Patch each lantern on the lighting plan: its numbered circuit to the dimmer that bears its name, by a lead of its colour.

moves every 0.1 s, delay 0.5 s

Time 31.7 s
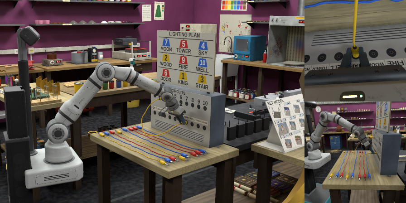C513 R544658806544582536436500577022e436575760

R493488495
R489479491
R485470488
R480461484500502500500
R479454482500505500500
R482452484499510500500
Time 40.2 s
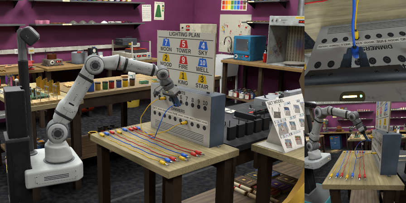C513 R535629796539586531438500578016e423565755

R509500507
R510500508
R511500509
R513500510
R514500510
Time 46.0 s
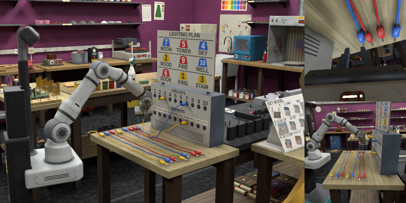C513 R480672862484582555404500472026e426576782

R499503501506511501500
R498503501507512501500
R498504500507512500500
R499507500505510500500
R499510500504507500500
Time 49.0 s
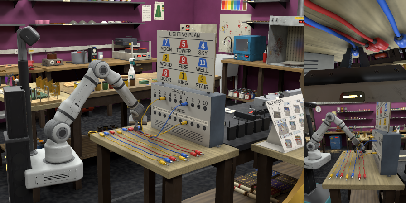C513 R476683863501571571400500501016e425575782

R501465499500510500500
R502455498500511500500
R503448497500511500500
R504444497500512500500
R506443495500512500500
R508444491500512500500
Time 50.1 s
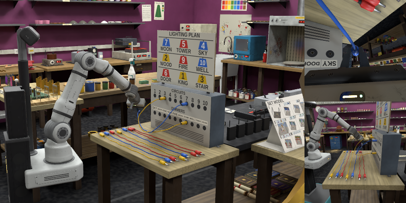C513 R478649861521571568404500529016e405560768

R528478454500515500500
R530485453500515500500
R531499454500514500500
R531514459499513500500
R525533472499509500500
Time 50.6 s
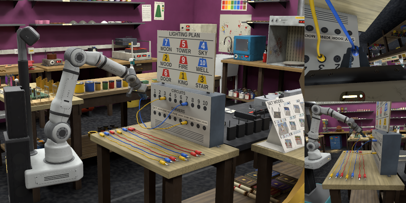C513 R488627846537571560415500552016e396555757

R518547487500506500500
R512555499
R509554504
R508547506499502500500
R508538506499503500500
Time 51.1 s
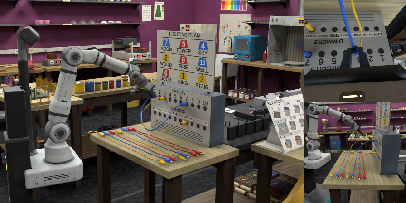C513 R504625824550571550430500571016e398555754

R508525507500504500500
R508514507500505500500
R506505505
hold
hold
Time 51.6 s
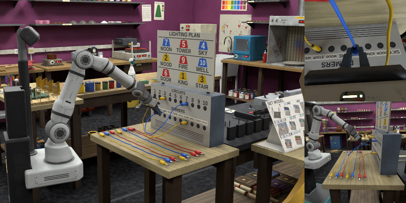C513 R510651824552571547434500575016e411560761

hold
hold
hold
hold
hold
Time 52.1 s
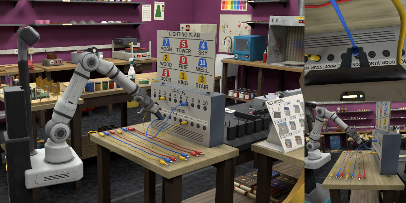C513 R513657827555571544437500578016e414562764

hold
hold
hold
R504503506501500499500
R508505512501499499500
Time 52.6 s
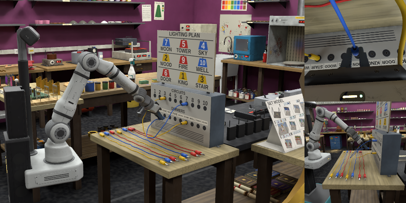C513 R513656827555571544437500578016e414562764

R510505513
R510502510
R510499508
R511499509
R512500510
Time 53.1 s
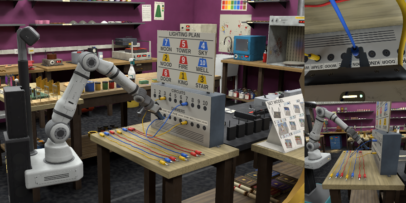C513 R513657828555570545437500578016e416564765

R514499511
R516499513
R518499515
R515500512
R509500508
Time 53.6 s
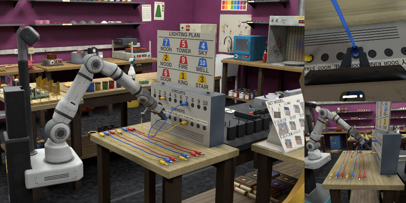C513 R518658833555570545437500577016e419566768

R504500504
R499500500
R498500499
hold
hold
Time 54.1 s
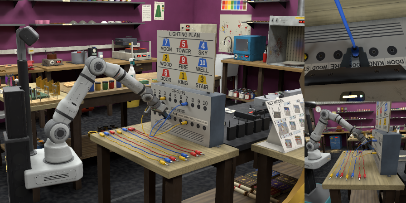C513 R522658836553572545436499577016e423569770

R498500499500500499514
hold
hold
R500498500
R500498500
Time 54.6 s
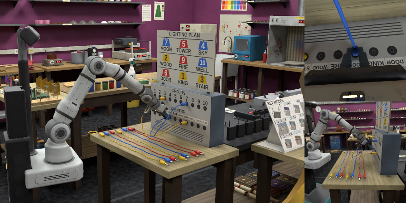C513 R522658836555571545436500577016e422568770

R497495497
R492490494
R485482489
R480474484
R476465480500501501500
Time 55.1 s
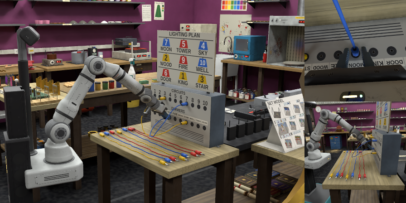C513 R522658836555570545436500577030e422568769

R475459478500503501500
R481453481499506502500
R490450484499510502500
R502452485498515503500
R510456484498518504500
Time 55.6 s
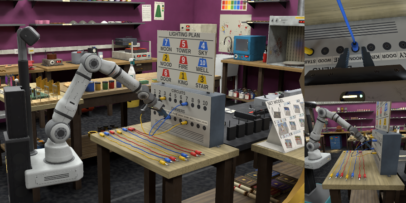C513 R515649830555570545437500577030e412561763

R518467476498520504500
R522480467498520504500
R525492459498520505500
R527498454499519505500
R528504451499519504500
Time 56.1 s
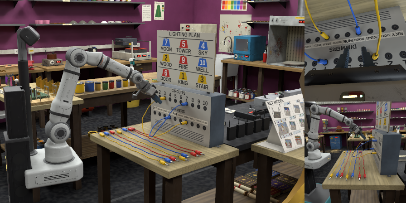C513 R509628822559572536448499585030e399556756

R528508448499519504500
R528512449500520505500
R528516450500520505500
R528521453500519504500
R528524456500519504500
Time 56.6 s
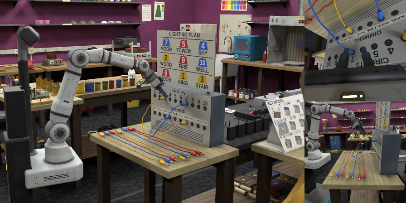C513 R522618802561579511483499599030e405557756

R527528459501520504500
R526532462501520504500
R525536466501519504500
R525540469502519504500
R525543472502520504500
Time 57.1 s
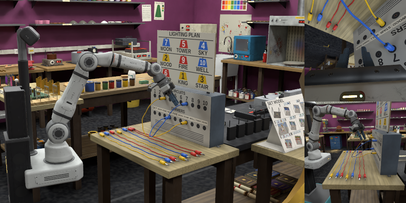C513 R537626777554583491518499598030e420563755

R524545474502519504500
R522547476502519503500
R519548478502518502500
R514544484502515502500
R508539491501511501500
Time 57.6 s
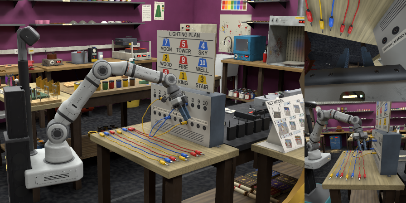C513 R551644759541588476551499586030e440577755

R503529497500507500500
R500520499500505500500
R500510500
hold
hold
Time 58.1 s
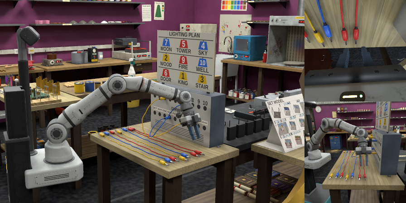C513 R561668749528591469575500567030e456595754

hold
hold
R500504500
R501509500
R502515499500499500500
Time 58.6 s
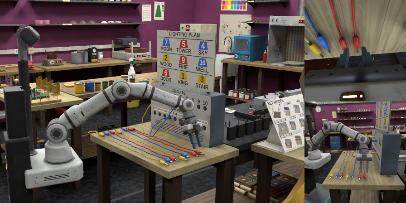C513 R561675748526591467579500562030e458598754

R503517499
R502515499500499499500
R502511500500499499500
R501505500
hold
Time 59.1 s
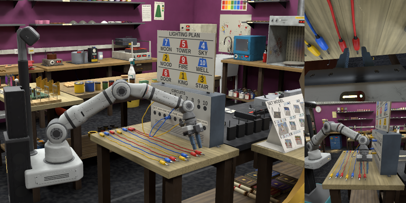C513 R562678748526591467578500562030e458598754

R500500500
R500500499500500500470
hold
hold
R500500500
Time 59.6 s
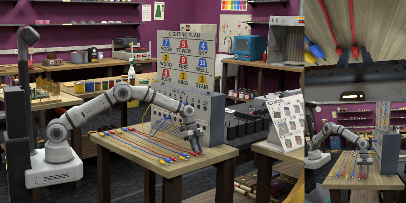C513 R563683748527591468577499563030e460601754

hold
hold
R500499500500499500500
R500494500500497500500
R500486500500495500500
R499478500500492500500
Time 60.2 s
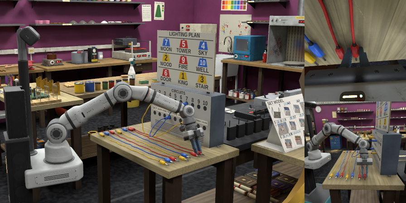C513 R563684748527591467577500563016e460601754

R498474501500488500500
R496474502500485500500
R495474502500482500500
R494477503500481500500
R494478503500480500500
R493480504500480500500
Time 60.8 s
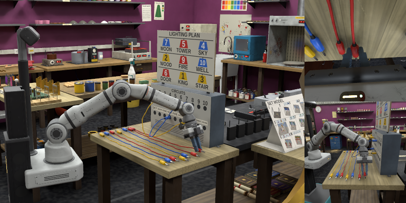C513 R563677748530591470571500570016e457596753

R493480505500480500500
R492481506500480500500
R491482508500480500500
R489483510500480500500
R489482513500480500500
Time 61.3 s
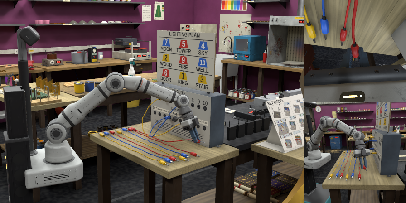C513 R560665749538590481545500590016e449585750

R487483515500480500500
R486484517500480501500
R485486520500480500500
R485488522500480500500
R487491523500480500500
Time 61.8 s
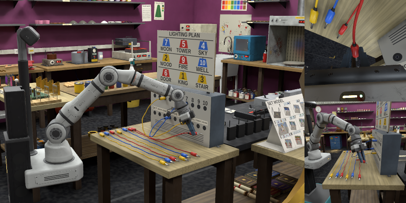C513 R555656753543590495510500599016e441577748

R490494522500480501500
R497504522500480501500
R503512523501481500500
R509518521501483500500
R512518518500486500500
